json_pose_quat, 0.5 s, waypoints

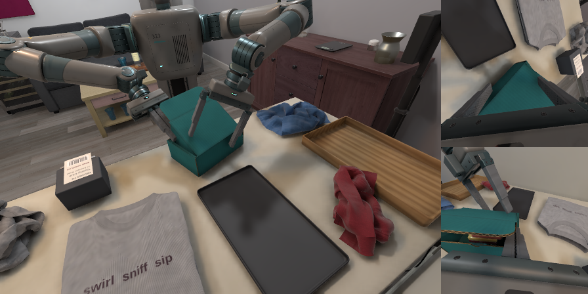R 646 -65 103, 73 44 -52, 49 -87 -4, 2. L 692 50 100, 11 -49 -87, -7 -87 48, 128. Base. Camera 1243 -39 504, -77 15 -62, 25 96 -7
{"right": {"position": [0.646, -0.065, 0.103], "rotation": [0.142, -0.845, -0.212, -0.469], "gripper": 0.002}, "left": {"position": [0.692, 0.050, 0.100], "rotation": [0.251, 0.966, -0.018, 0.059], "gripper": 0.128}, "base": [0.000, 0.000, 0.000]}

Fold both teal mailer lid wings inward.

{"right": {"position": [0.647, -0.064, 0.101], "rotation": [0.140, -0.849, -0.208, -0.465], "gripper": 0.042}, "left": {"position": [0.692, 0.049, 0.098], "rotation": [0.252, 0.966, -0.019, 0.060]}}
